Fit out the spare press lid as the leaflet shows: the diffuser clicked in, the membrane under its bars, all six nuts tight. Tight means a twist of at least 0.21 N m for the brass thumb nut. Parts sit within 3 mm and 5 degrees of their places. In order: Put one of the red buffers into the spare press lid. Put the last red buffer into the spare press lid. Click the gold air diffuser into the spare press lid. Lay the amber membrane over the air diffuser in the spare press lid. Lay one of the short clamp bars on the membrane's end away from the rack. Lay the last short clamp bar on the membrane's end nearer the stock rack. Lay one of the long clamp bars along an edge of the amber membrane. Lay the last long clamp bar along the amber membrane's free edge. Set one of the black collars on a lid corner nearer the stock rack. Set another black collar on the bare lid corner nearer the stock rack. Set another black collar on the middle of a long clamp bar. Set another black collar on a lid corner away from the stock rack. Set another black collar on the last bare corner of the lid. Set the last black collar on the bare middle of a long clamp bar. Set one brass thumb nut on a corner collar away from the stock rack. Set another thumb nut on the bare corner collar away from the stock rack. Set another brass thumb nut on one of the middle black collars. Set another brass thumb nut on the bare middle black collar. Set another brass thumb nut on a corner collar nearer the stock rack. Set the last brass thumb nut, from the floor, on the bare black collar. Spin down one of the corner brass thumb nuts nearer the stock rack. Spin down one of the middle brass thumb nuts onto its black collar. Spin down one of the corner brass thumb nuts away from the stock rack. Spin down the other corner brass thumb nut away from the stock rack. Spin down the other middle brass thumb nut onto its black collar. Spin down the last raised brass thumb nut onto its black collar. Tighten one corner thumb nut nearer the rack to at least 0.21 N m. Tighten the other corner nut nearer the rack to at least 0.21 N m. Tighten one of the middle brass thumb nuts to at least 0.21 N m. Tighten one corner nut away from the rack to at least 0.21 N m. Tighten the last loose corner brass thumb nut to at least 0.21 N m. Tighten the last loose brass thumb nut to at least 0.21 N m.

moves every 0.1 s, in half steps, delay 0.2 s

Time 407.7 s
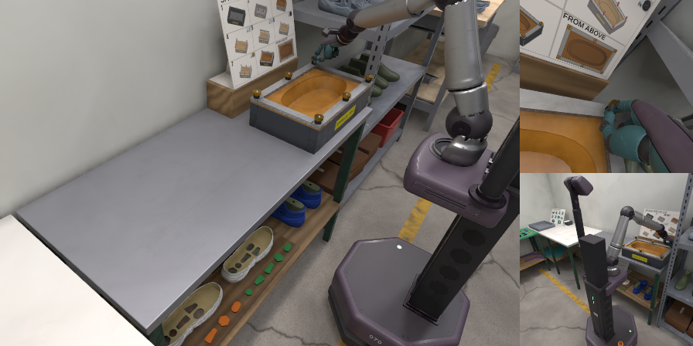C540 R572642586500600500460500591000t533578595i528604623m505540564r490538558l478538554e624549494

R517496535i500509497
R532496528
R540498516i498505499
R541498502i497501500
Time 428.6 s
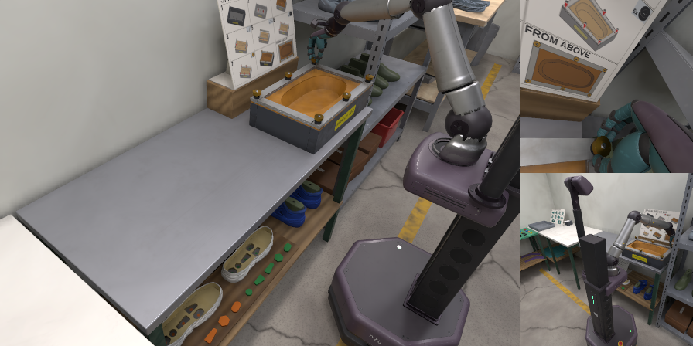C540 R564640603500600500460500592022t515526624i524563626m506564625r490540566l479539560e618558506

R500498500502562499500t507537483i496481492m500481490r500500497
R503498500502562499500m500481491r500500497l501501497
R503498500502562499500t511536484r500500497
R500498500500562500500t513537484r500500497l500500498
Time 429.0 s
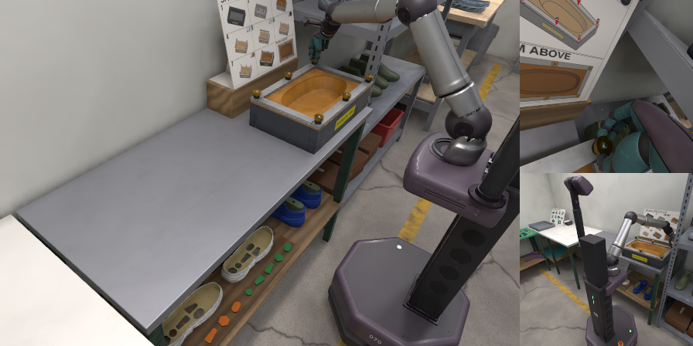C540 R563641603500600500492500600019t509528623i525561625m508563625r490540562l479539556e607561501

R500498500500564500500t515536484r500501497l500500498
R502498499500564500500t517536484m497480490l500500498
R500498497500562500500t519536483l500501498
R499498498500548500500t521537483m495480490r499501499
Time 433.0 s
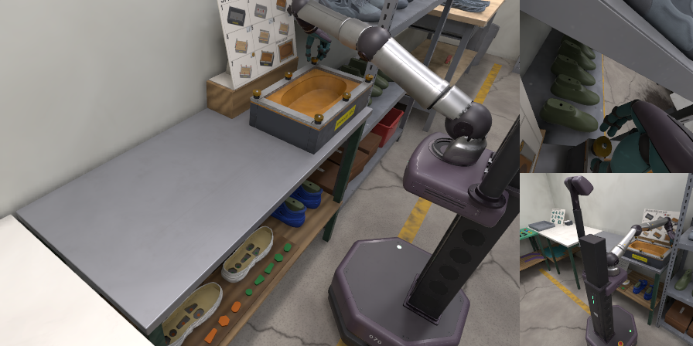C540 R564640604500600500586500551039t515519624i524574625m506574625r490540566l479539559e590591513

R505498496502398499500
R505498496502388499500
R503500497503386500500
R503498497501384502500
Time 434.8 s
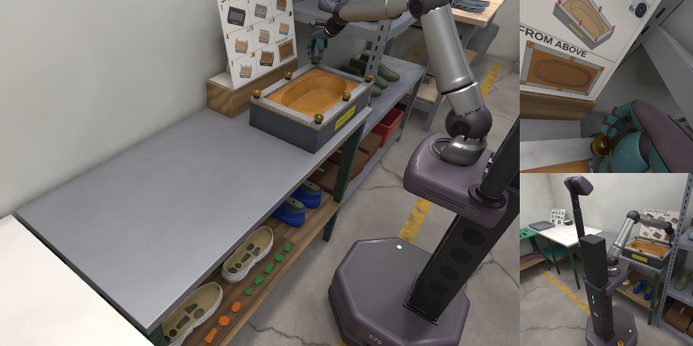C540 R564640603500600500464500593032t515523624i524570625m506570625r490540566l479539559e615558505

R503498500500506500500t500499500i500495500m500495500
R503500500500506500500t500499500i500495500m500495500
R502500499500508500500t500508498i500497499m500497499
R503500497500510500500t502525493i499492497m500491496r500500498l500501498
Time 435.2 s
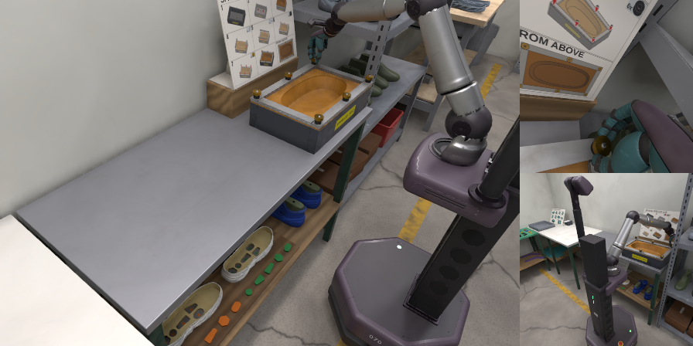C540 R564640603500600500469500595025t515525625i524564625m506565626r490540566l479539559e614559504

R503500497500526500500t504538485i497485494m499485492r500500497l501500497
R502500499500544500500t505540482i497482493m499482491r500500497l501501497
R500498500500558500500t505539482i497481492m499480490r500500497l501501498
R501498502500562500500r500500497l500501498
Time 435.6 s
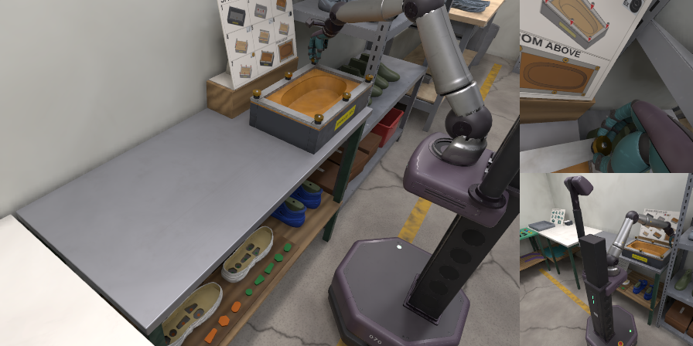C540 R564640603500600500476500597020t515528624i524563625m506564625r490540564l479539557e611560502

R501498502500562500500t509538482i496482493r500500497l500500498
R503498500500562500500t512538482r500500497l500500498
R504498502500564500500
R506498500500562500500t518538482m498478489r500501498l500501498
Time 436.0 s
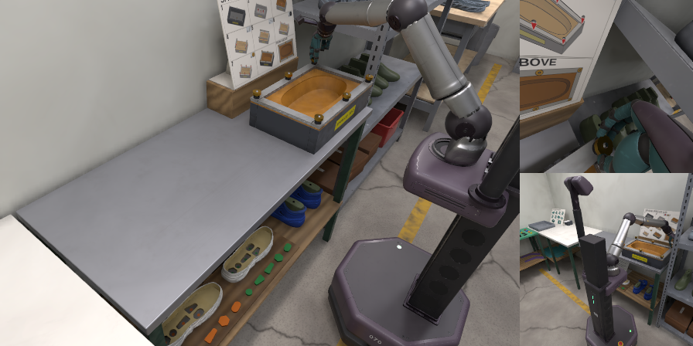C540 R563641603500600500511500599018t508529623i525560624m506564625r490540560l479540554e600566498

R504498499500550500500
R500498500500536500500t520538482m501481491r499501498l500501498
R498496501500526500500t520538482i495480492m504490496
R497496503500522500500
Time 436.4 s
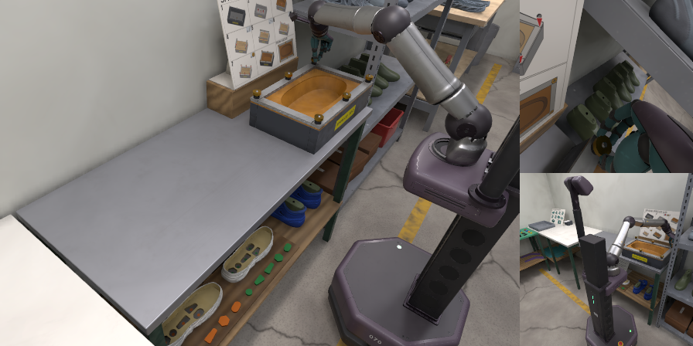C540 R564641603500600500546500589014t506531623i525561625m501557622r490541558l479541552e593574498

R494498502500520500500t521538481i496478490m501488494r500502499
R491498502500522500500
R490498503500534503500
R488498505500542503500t511536483i494482493m499489494
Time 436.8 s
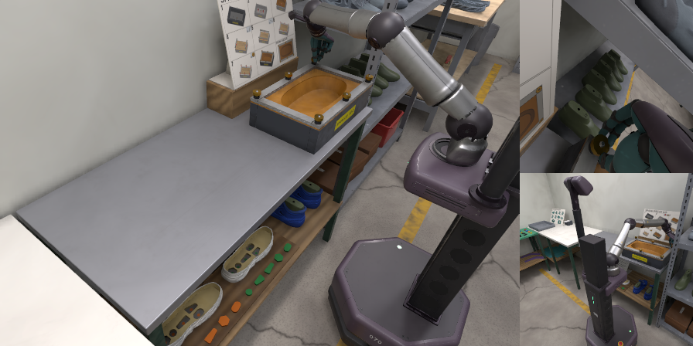C540 R565641603501600500559499581014t507531623i523563625m505557623r490542556l478541551e590578500

R487498506500534503500
hold
Rt517530486i497482492m499487493
hold
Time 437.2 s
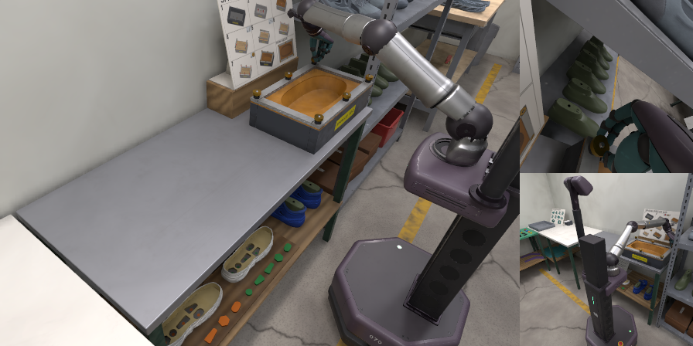C540 R565641603501600500575499566008t502536621i523561625m506557623r490543556l478541551e589585505

hold
R490496503500518503500
R488496505500534503500
R490496503500530503500
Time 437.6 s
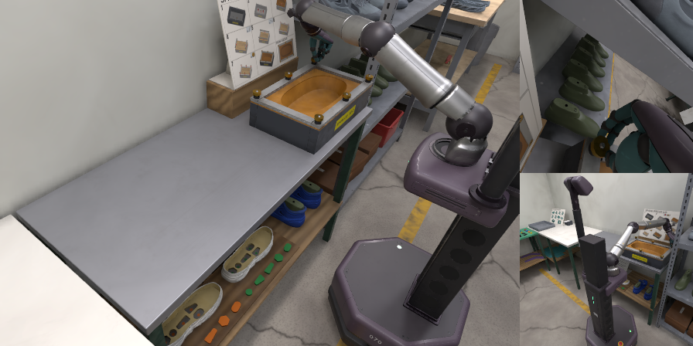C540 R565641603501600500577499563006t501537620i523560624m507557623r490543556l478541551e589586507

hold
hold
hold
hold
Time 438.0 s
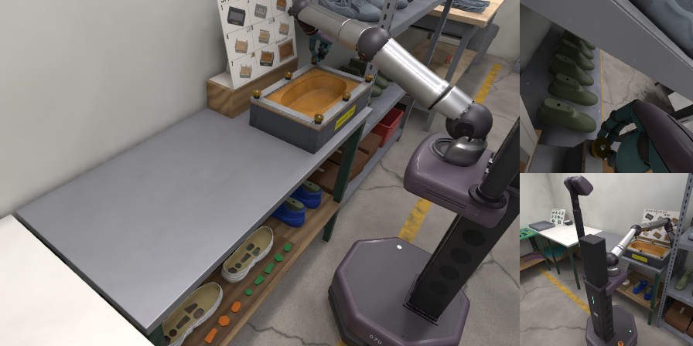C540 R565641603501600500587499550004t498539619i523559624m507558623r490543556l478541551e590592513

R488494502t518523491i498487495m499490495r500500501l500500501
Rt515508499i499498499m499500499r500499502l501499503
R488492502t514487505i500510501m500511502r500498505l501498507
Rt513480505i501513501m500514502r500498508l500499504
R494492502t516480505i500513501m500514502
Rt512488502i500507501m500509501r500499505l500500502
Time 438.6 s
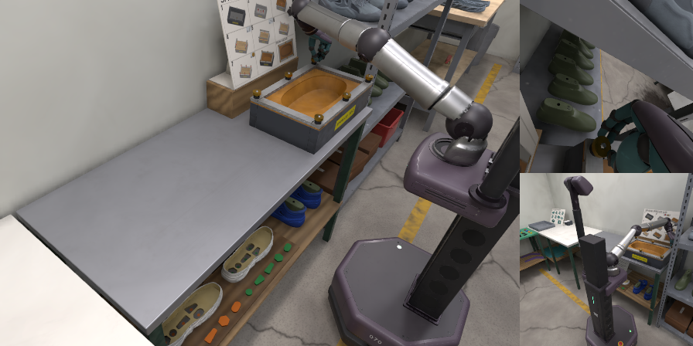C540 R564640603501600500587499550011t499537620i524563625m506563624r490542559l479540554e590593513

Rt505497500i500501500m500502500r500500502
Rt501501500m500498500r500500501
Rt498502500l500500501
hold
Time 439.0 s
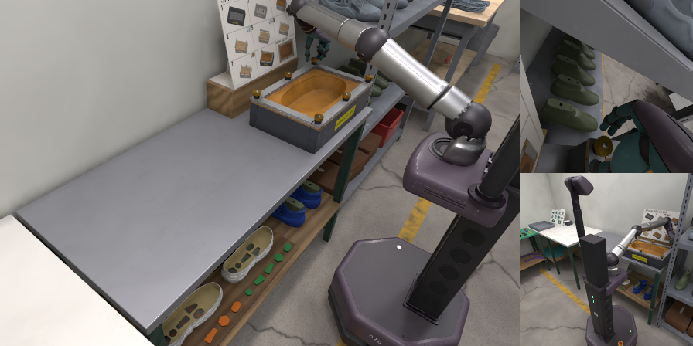C540 R563640604500600500587500550043t517518625i524575626m507576625r490540566l478540558e590593514

hold
R506498498l501500501
R507498499500496500500
R506498498500470500500
R504498499500440500500l500499500
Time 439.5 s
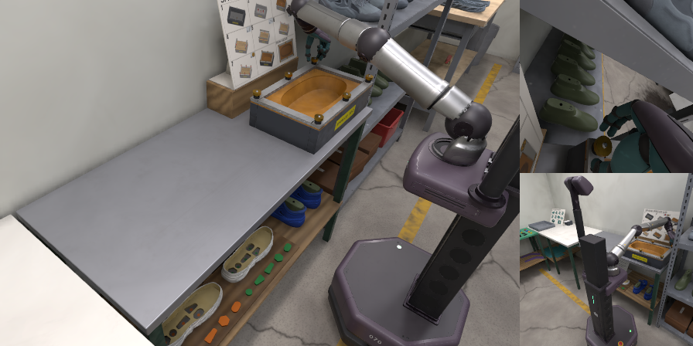C540 R563640604500600500586500550039t515519625i524574625m506574625r490540566l478540559e590592513

R503496495501412502500
R505498496501396502500
R505498496503388500500
R503500497503386500500
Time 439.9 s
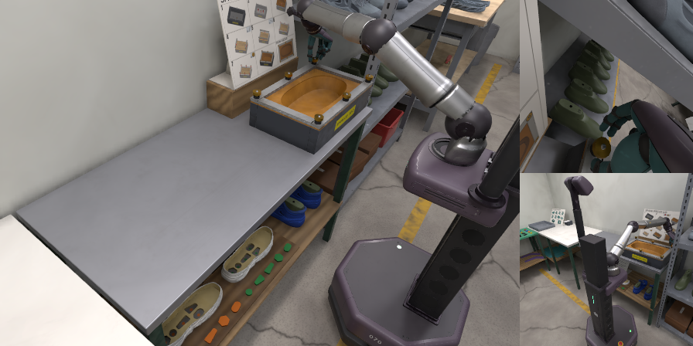C540 R564640604500600499568501573039t515519625i524574625m506574625r490540566l479539559e590582504

R502500496503384500500
R503500497501384502500
R502494499503404500500
R501492502504442502500
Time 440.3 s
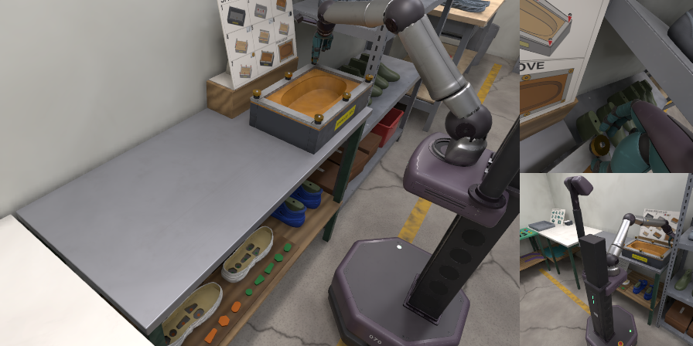C540 R564640603500600499506501600039t515519625i524574625m506574625r490540566l479539559e602564498

hold
hold
hold
hold
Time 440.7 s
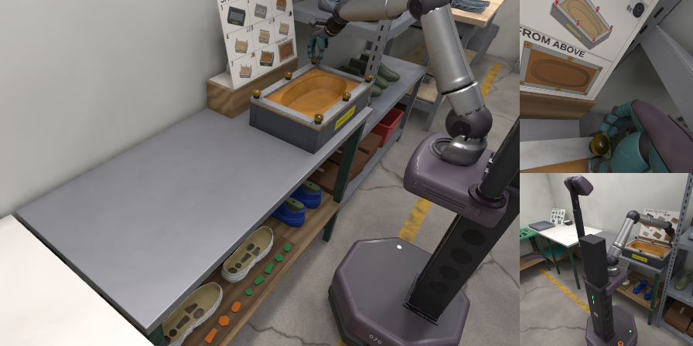C540 R564640603500600500464500593039t515519625i524574625m506574625r490540566l479539559e615558504

R500502497
R499504498t500506500i500495500m500495500
R497504500500502500500
R499502498500506500500t500505500i500495500m500495500
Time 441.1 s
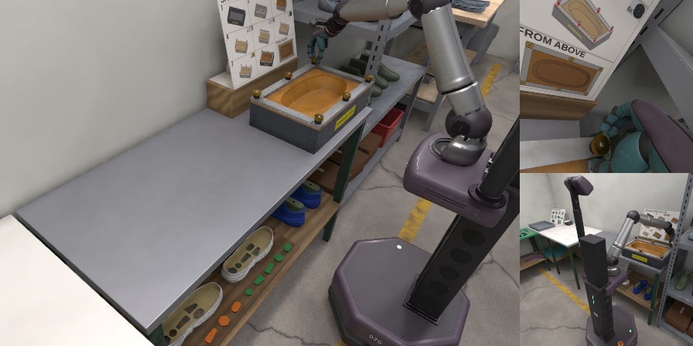C540 R564640603500600500464500593039t515520625i524574625m506574625r490540566l479539559e616558504

R500500497500508500500t500505500i500495500m500495500
R502498499500508500500t500505500i500495500m500495500
R503498500500506500500t500502500i500494500m500495500
R503498500500506500500t500500499i500494500m500499500
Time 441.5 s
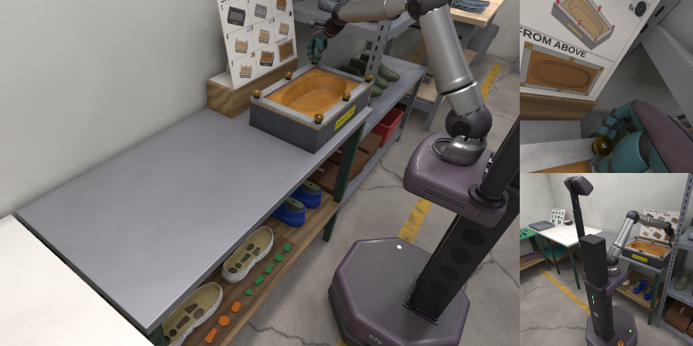C540 R564640603500600500467500594025t515526625i524566626m506567626r490540566l479539559e614559504

R503500500500508500500t501509498i499497499m500496498
R502500499500510500500t502525492i498491496m499489495r500500498l500501498
R502500499500526500500t503532489i497487495m499486494r500500497l501500497
R503498500500544500500m499486494r500500497l501501497
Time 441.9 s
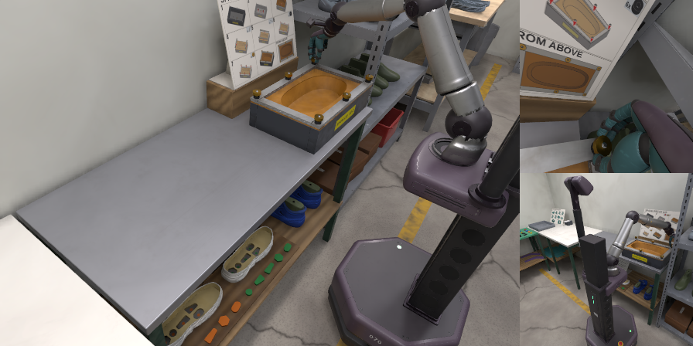C540 R564640603500600500471500596022t515527625i524563626m507565625r490540566l479539559e613559503

R503498500500558500500t505533487i497486495m499484493r500500497l501501497
R503498500500562500500t507536484i497484494m499481492r500500497
R503498500500564500500t510540481i497483493m499480490r500500497l500500498
R504498502500564500500t512539482i497483493m500479490r500500497l500500498
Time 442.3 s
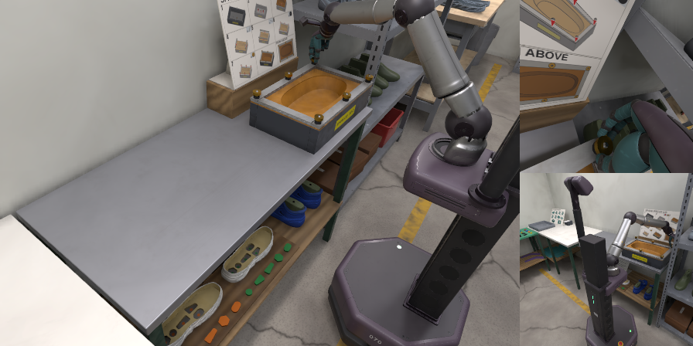C540 R563641603500600500497500600019t510529624i524562625m506565625r490540562l479540555e605562499

R506498500502564499500t515538482l500500498
R506496500500562497500t517538482r500501497l500501498
R506496500499550498500t520538482
R502498499500536500500
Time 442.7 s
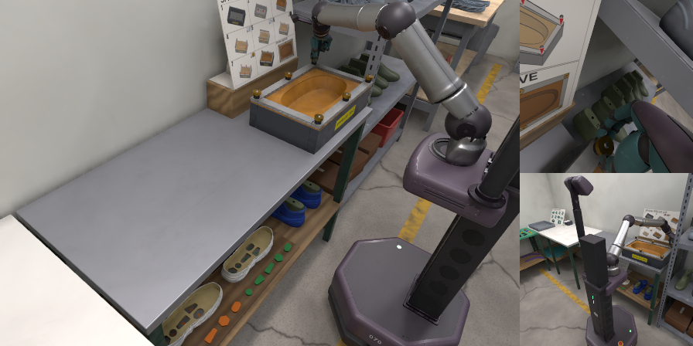C540 R563641603500600501534500594017t505530623i525561624m508565625r490540559l479540553e595570497

R502498499500526500500t521538482i496483493r499501499l500501499
R500498500500522500500t522538481
R500498500498522501500
R500498500498522501500t524538481i495482493m496479490r500502499
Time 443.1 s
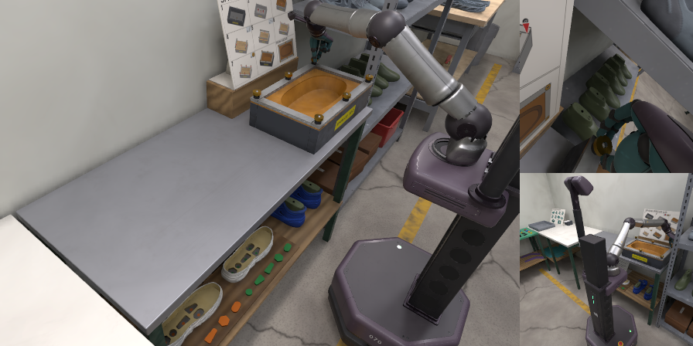C540 R564641603500600501554499584016t504531623i525560624m509564625r490542557l478542551e591576499

R500496500498522501500
R498496501498522501500t525538481i495481492m499480490
R497498503498522501500i494479490m503488494
R497498503500522500500
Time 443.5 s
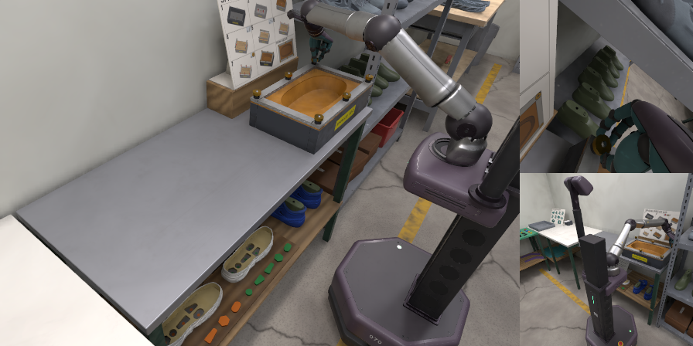C540 R564641603500600500564499577013t505532622i526562625m502559623r490543556l478542551e590580501

R494498502500522500500
R493496504501520502500t513536483i498481492m500488493
hold
R493496504500506503500
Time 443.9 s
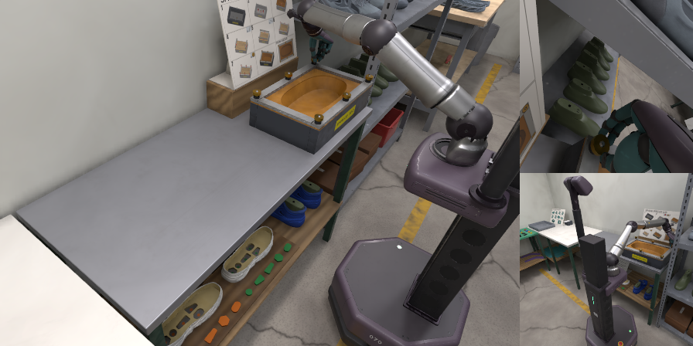C540 R565641603501600500574499567013t506532623i522563625m506558623r490543556l478542551e589584504

Rt517530486m499487494
hold
R490496503
R490496503500500503500t519529487i495482493m499487493
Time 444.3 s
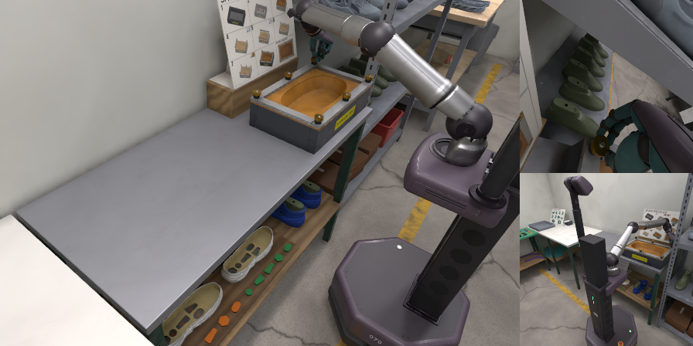C540 R565641603501600500578499563007t502537620i526561624m506557623r490543556l478542551e589586506

R488496505500516503500
R488496505500532503500
R490496503500528503500t517529486i496483493m499488494
hold
hold
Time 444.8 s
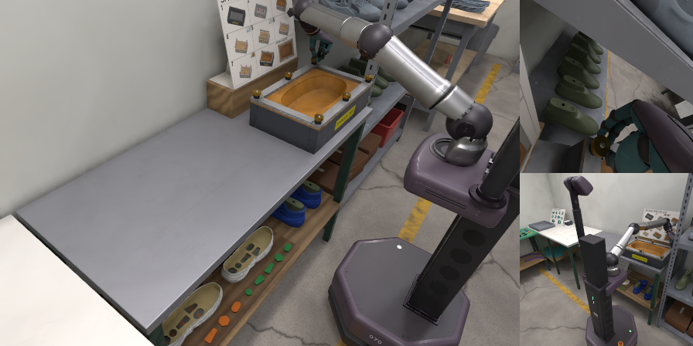C540 R565641603501600500583499555006t500538620i524560625m506558623r490543556l478542551e589590510

R491494502500500503500
hold
hold
hold
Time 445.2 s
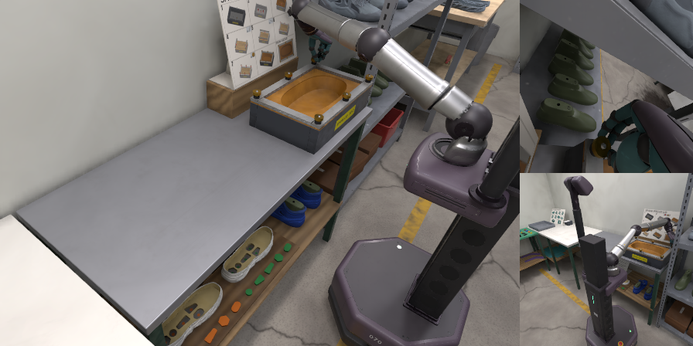C540 R565641603501600500587499549004t498540619i523560624m505558623r490543556l478542551e590593513

Rt519526489
Rt516517494i499491496m500494496r500499502l500499501
R492492499t515497503i500504500m501506500r500497506l501499503
R493490501t512483505i501512501m501514502r500498508l501497506
Rt513479505i500513501m501514502r500499507l501498507
Rt513483503i500510500m501510501
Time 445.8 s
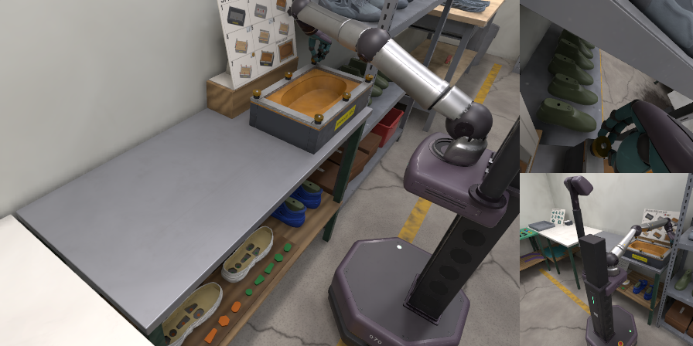C540 R564641603501600500587499549007t498539619i523562624m505561623r490542558l478541552e590593513

R503498500t509492501i500503500m500503500r500500502l500500502
Rt505499500l500500501
Rt501502500
Ri500499500
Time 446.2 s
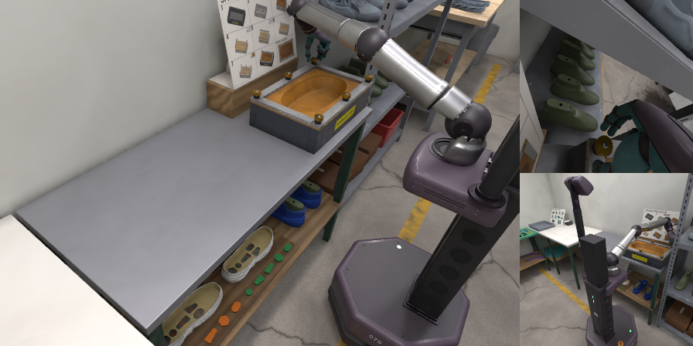C540 R563640604500600500587500550042t514518624i523575625m507575625r490541565l479539559e590593513

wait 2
R506498498
R506498498500494500500
R506498498500468500500
R503498497500438500500
